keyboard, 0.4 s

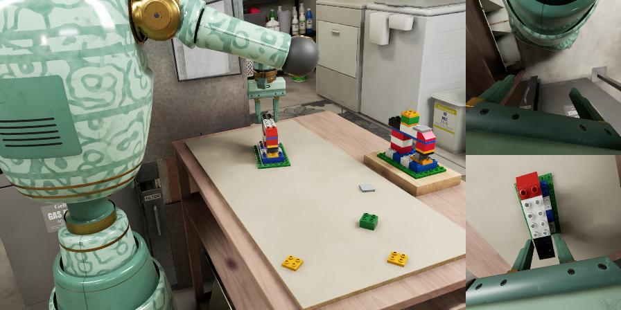R 72 451 1253, 0 100 -1, -100 0 -5, 40. L -420 607 1182, 0 100 0, -100 0 7, 110. Base. Camera 1321, -3 41 91, 100 8 0

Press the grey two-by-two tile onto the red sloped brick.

R> d3 r56 s4
